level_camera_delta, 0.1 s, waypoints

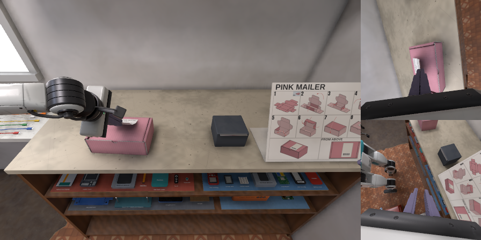R 388 307 204, -37 91 19, 46 0 89, 22. L -214 389 446, 3 79 61, -5 61 -79, 0. Base. Camera 526, 0 65 76, 100 0 0

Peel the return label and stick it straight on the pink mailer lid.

R500500500499500499500 L501504504501500499501 B500500500
